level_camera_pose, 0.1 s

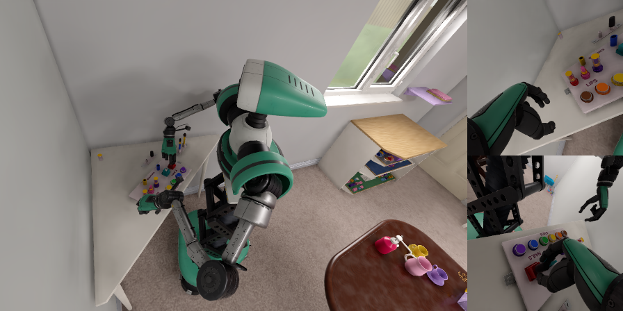R -145 946 828, 0 100 0, 24 1 -97, 22, tips 14 28 124, 24 66 126, 7 65 125, -9 40 63, -22 40 58. L -166 897 477, 0 100 0, 96 0 -27, 38, tips 15 -21 125, 24 -73 126, 6 -73 126, -10 -40 66, -21 -39 60. Base. Camera 1019, 16 70 70, 97 -23 0
R464737457500600500524501403022t500500500i500500500m500500500r500500500l500500500 L459724369500600500596500473038t500500500i500500500m500500500r500500500l500500500 B500500500

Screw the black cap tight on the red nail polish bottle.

R464736456500600501565500424022i500500499r500500501l500500501 L458724369500600500596500473038
